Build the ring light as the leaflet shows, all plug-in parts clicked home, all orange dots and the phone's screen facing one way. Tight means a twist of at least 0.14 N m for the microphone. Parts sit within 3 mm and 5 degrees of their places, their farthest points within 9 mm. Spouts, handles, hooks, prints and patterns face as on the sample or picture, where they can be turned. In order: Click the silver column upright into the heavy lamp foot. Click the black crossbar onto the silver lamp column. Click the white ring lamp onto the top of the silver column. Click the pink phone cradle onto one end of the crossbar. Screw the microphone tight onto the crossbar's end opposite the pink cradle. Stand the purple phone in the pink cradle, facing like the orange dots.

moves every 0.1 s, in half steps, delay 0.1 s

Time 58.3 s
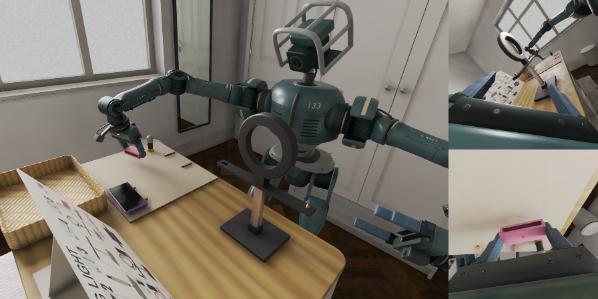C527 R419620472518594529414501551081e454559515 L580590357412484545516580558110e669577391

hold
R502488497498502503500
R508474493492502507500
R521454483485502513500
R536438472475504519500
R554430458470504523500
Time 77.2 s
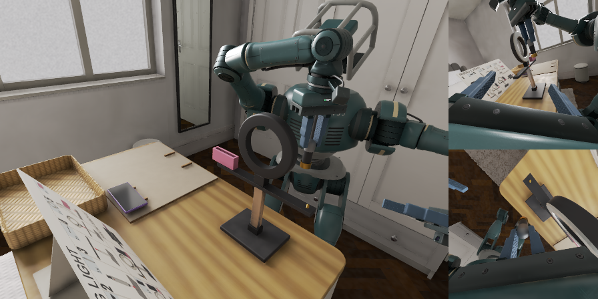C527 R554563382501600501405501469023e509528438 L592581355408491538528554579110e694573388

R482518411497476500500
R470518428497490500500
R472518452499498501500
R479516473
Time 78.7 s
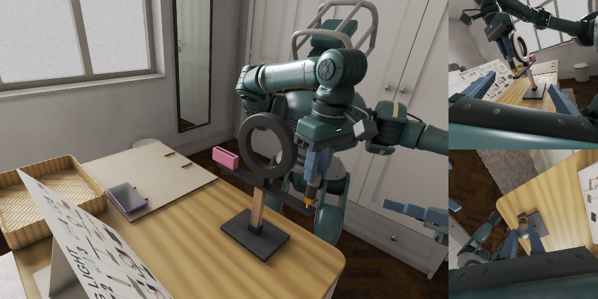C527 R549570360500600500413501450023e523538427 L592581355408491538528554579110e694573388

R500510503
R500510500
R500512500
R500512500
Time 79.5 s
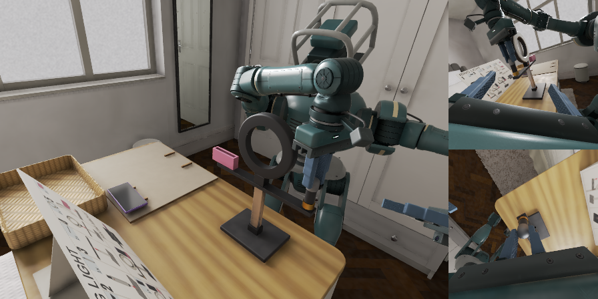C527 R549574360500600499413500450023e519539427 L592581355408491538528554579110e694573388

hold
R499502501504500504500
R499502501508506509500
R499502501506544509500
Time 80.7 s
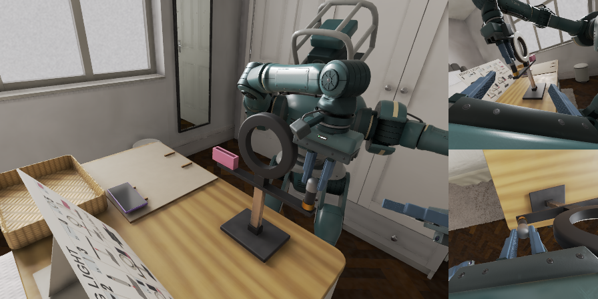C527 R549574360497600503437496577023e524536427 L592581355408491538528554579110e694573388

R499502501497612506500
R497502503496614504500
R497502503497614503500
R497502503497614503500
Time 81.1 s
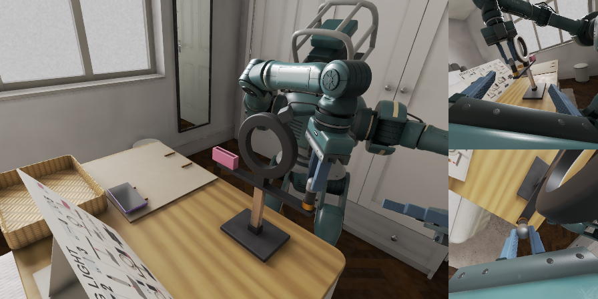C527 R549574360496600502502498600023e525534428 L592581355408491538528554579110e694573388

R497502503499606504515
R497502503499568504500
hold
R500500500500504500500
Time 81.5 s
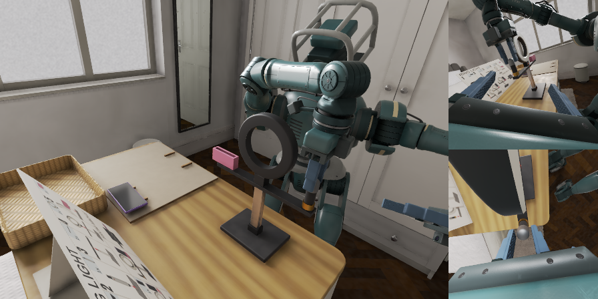C527 R549575361496600503566501575037e526533428 L592581355408491539528554579110e694573388

R501500499500494500500
R501500499501456499500
R500500500503414497500
R499500501504392496500
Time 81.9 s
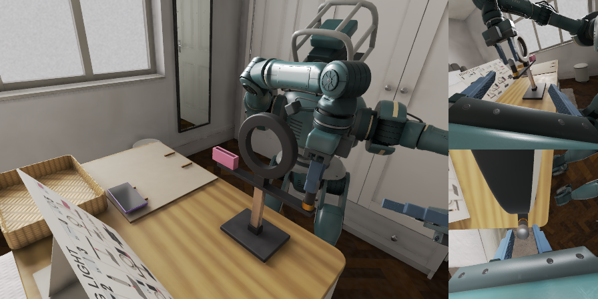C527 R549575361496600503550500587038e526533428 L592581355408491538528554579110e694573388

R500500500504388496500
R500500500503388497500e500502497
R500500500503388497500
R500498500503388497500
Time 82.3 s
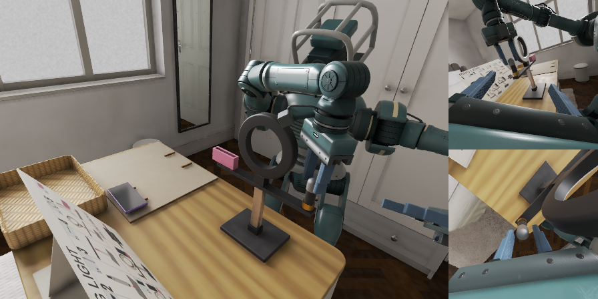C527 R549575361496600503472496596038e525535428 L592581355408491538528554579110e694573388

R500500500504390496500
R500500500504390499500
R500500500504388499500
R500500500504388496500
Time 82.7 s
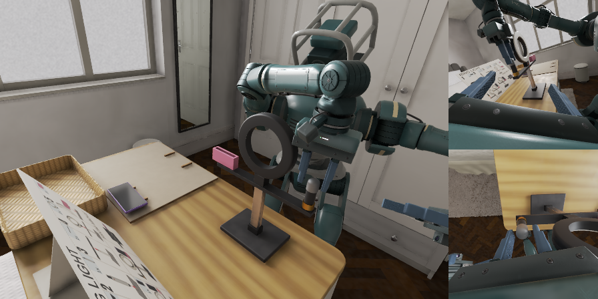C527 R549574361496600503412495547038e524537427 L592581355408491538528554579110e694573388

R500500500504388496500
R499500499503388497500
R500500500503388497500
R500500500504388496500
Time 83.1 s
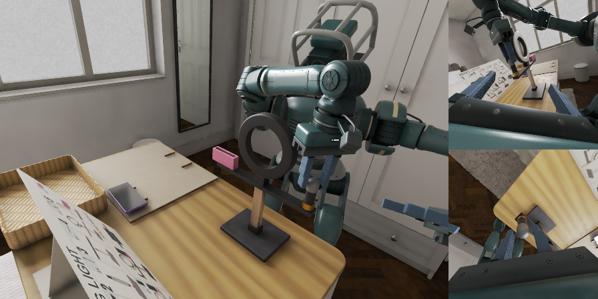C527 R549574361496600503405497469038e523538426 L592581355408491538528554579110e694573388

R500500500504388496500
R501500499504388496500
R500500500503388497500
R500500500503388497500
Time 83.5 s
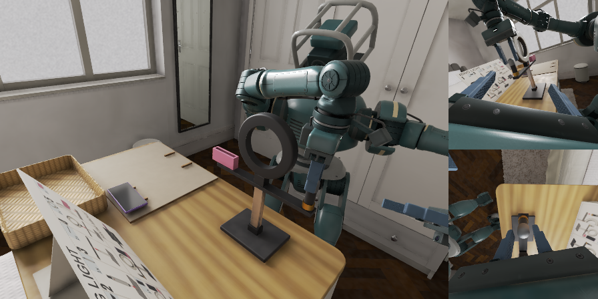C527 R549574361497600503448501415038e523540425 L592581355408491538528554579110e694573388

R500500500503388497500
R500500500504390499500
R500500500504388499500
R500500500506388497500
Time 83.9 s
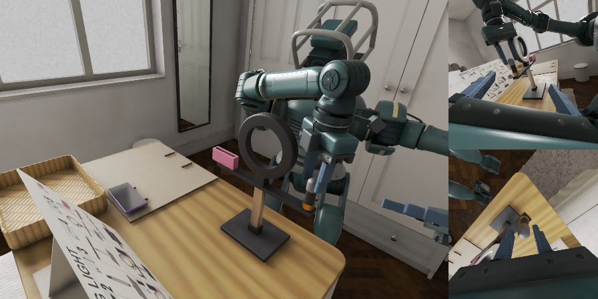C527 R549574361496600502524503403038e522542425 L592581355408491538528554579110e694573388

R500500500504396496500
R500500500503432497500
hold
R501500501500496500500
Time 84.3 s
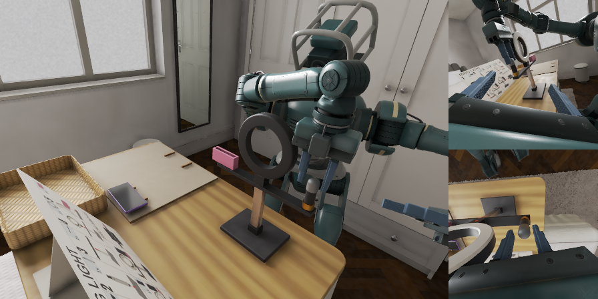C527 R549574361496600503581505442038e522543424 L592581355408491538528554579110e694573388

hold
R500500500
hold
hold
hold
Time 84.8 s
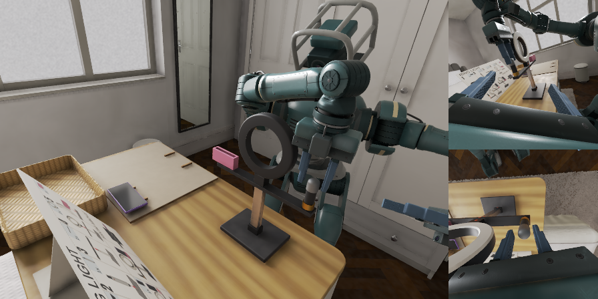C527 R549574361496600503581505442038e522543424 L592581355408491538528554579110e694573388

R501498499
hold
R500500500
hold
hold
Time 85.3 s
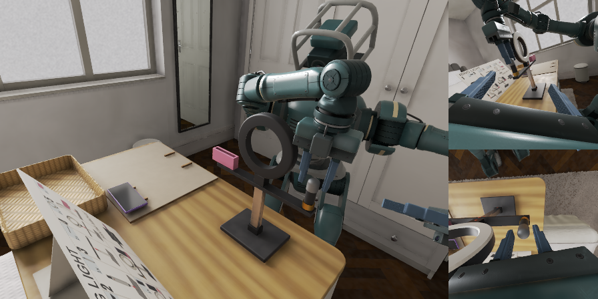C527 R549574360496600503581505442038e523543424 L592581355408491538528554579110e694573388

R500500500500500500482
hold
hold
hold
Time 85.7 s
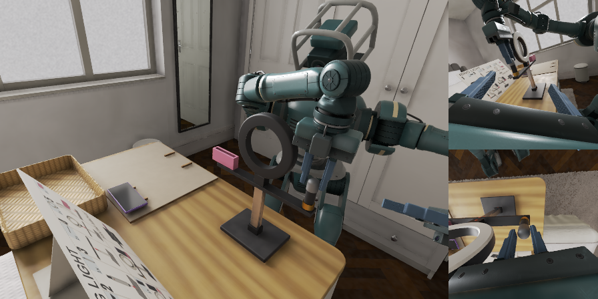C527 R549574360496600503581504442025e522543424 L592581355408491538528554579110e694573388

hold
hold
R499500499499524501496
R499500499497566503500e503490503
R499500501497600503500
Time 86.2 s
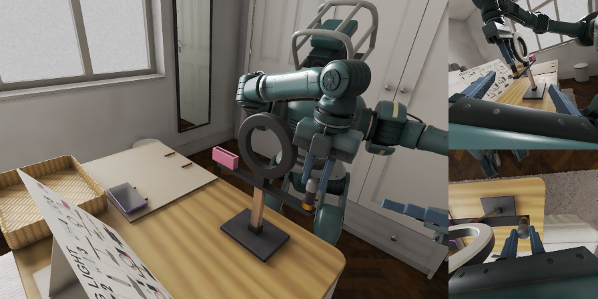C527 R549574360496600503581505441023e523543424 L592581355408491538528554579110e694573388

R499500501496610504500
R497500500496612504500
R499500501496612504500
R499500501497612503500
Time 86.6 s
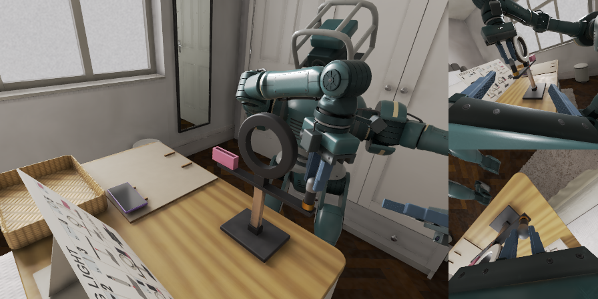C527 R549574360496600503515503401023e523541425 L592581355408491538528554579110e694573388

R499500501497612503500
R499500501496612504500
R499500501496612504500
R499500501496614504500
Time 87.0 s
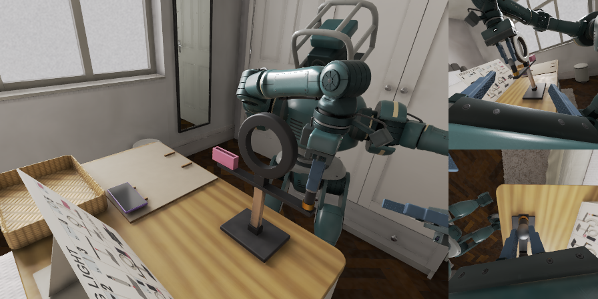C527 R549574360497600503439500421023e523540425 L592581355408491538528554579110e694573388

R499500501496612504500
R499500501497612506500
R499500501497612506500e508486506
R499500501497612506500
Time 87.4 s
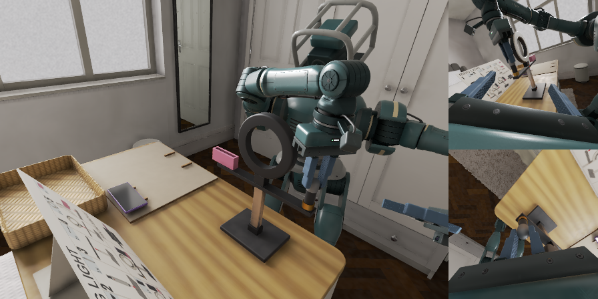C527 R549574360497600503401498490023e523539426 L592581355408491538528554579110e694573388

R499500501497612506500
R499500501497612506500
R499500501497612506500
R499500501497612506500
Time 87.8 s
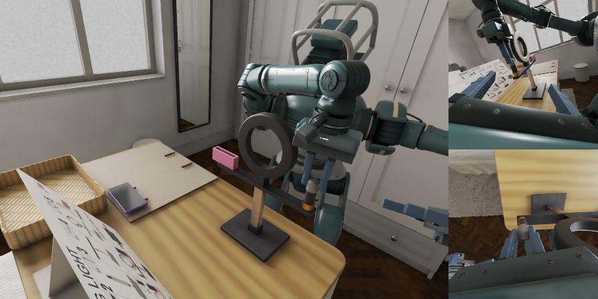C527 R549574360497600503424496564023e524537427 L592581355408491538528554579110e694573388

R499500501497612506500
R499500501497612503500
R499500501497612503500
R500500500496612504500
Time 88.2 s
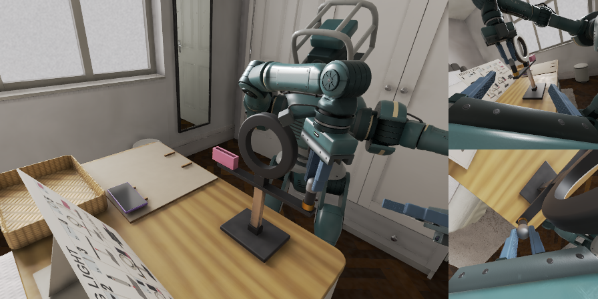C527 R549574360496600503494497600023e525535427 L592581355408491538528554579110e694573388

R500500500496614504500
R500500500497588503515
R500500500499546501500
hold
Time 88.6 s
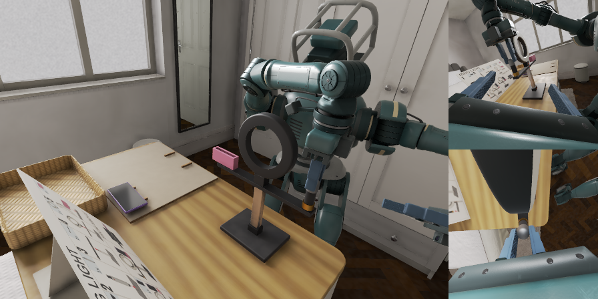C527 R549574360497600503563500577029e526534428 L592581355408491538528554579110e694573388

hold
R500500500500476500500
R500500500501432499500
R500500500503400497500
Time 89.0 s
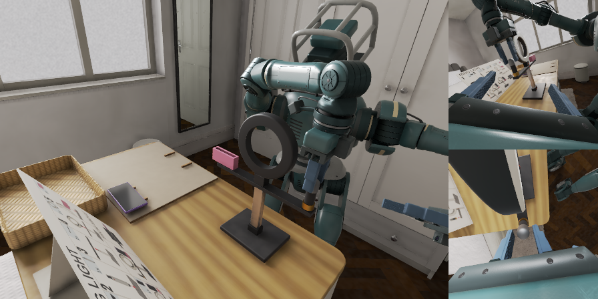C527 R549574360496600503564500577038e526534428 L592581355408491538528554579110e694573388

R500500500504390496500
R500500500504390496500e499504499
R500500500503388497500
R500498500503388497500
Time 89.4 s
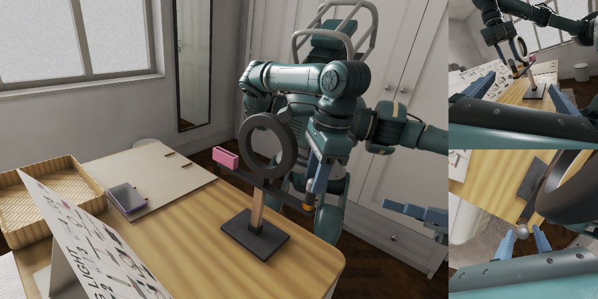C527 R549574360497600503504497600038e525535427 L592581355408491538528554579110e694573388

R500500500504388496500
R499500499504388496500
R500500500503388497500
R500500500503390497500
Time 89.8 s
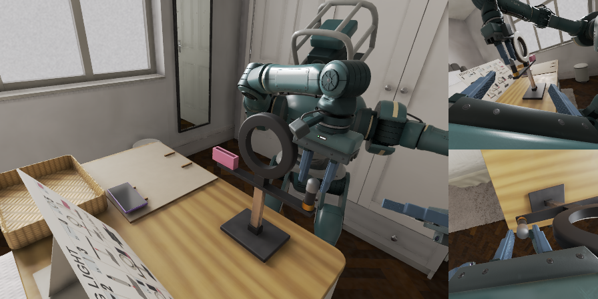C527 R549574360497600503431496572038e525537427 L592581355408491538528554579110e694573388

R500500500504388499500
R500500500504388499500
R500500500504388496500
R500500500504390496500
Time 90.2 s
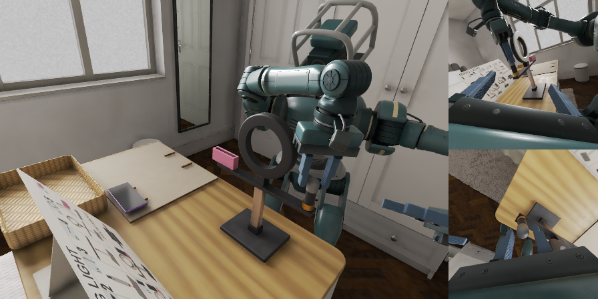C527 R549574360496600503401496490038e524538426 L592581355408491538528554579110e694573388

R499500499503390497500
R501500501503388497500
R500500500504388496500
R500500500506388497500
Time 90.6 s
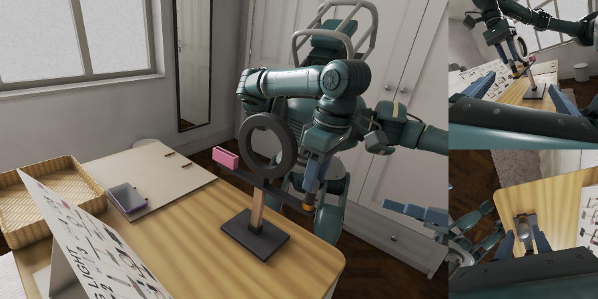C527 R549574360496600502438499422038e523540425 L592581355408491538528554579110e694573388

R500500500504388496500
R500500500503388497500
R500500500503388497500
R500500500504388499500
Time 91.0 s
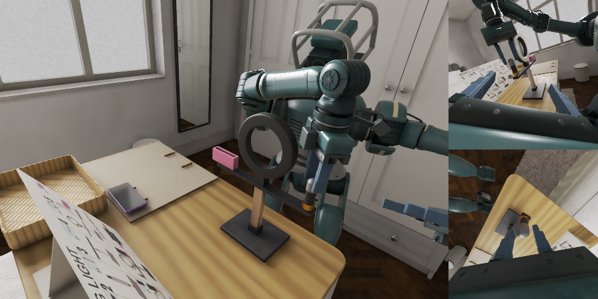C527 R549574360497600503513503401038e523541425 L592581355408491538528554579110e694573388

R500500500506388497500
R500500500503412497500
R500500500501454499500
R500500500
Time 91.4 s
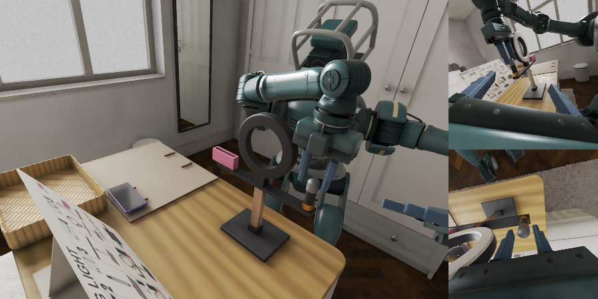C527 R549574360496600503573505432038e523543424 L592581355408491538528554579110e694573388

hold
hold
R500500500500500500482
hold
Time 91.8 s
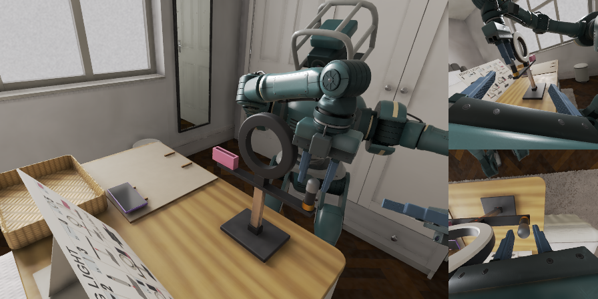C527 R549574360496600503580505441038e523543424 L592581355408491538528554579110e694573388

hold
hold
hold
hold
R499500501500524500496
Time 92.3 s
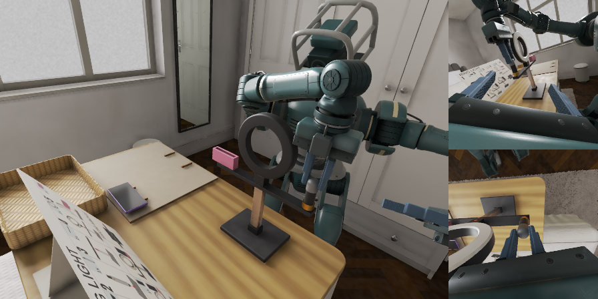C527 R549574360496600503581505441023e523543424 L592581355408491538528554579110e694573388

R499500501499568501500e500490506
R499500501497600503500
R499500501496610504500
R500500500496612504500
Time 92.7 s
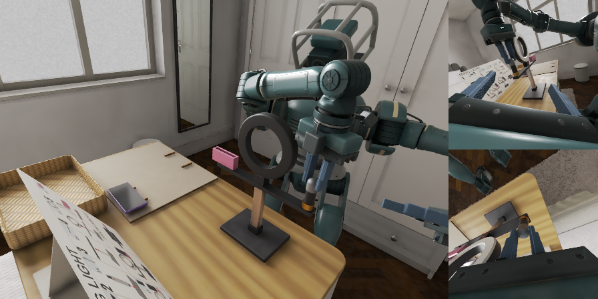C527 R549574360497600503542504409023e523541425 L592581355408491538528554579110e694573388

R500500500496612504500
R500500500496614504500
R499500501496612504500
R499500501494612503500
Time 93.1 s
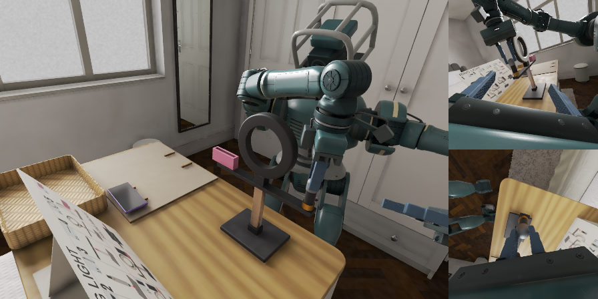C527 R549574360496600503473502404023e523540425 L592581355408491538528554579110e694573388

R500500500496612504500
R500500500496612504500
R500500500496612504500
R499500501496612504500
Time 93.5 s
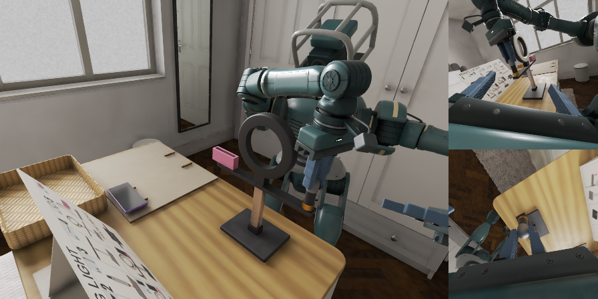C527 R549574360497600503408498461023e524539425 L592581355408491538528554579110e694573388

R499500501496612504500
R499500501497612506500
R497500500497612506500e508486506
R499500501497614506500
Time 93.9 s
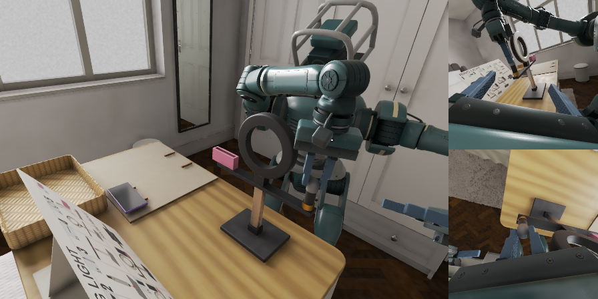C527 R549574360497600503408496539023e523538426 L592581355408491538528554579110e694573388

R499500501497614506500
R499500501497612506500
R499500501497612506500
R499500501497612506500
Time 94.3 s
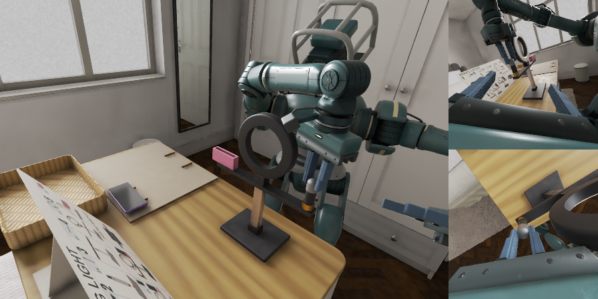C527 R549574360497600502465496594023e525536427 L592581355408491538528554579110e694573388

R499500501497612503500
R499500501497612503500
R499500501496612504500
R499500501496588504515
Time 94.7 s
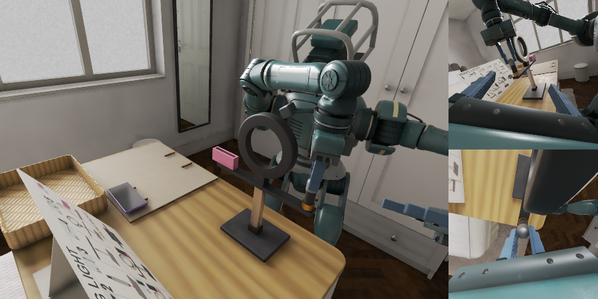C527 R549574360497600503543499590023e526534428 L592581355408491538528554579110e694573388

R499500501497546503500
hold
hold
hold
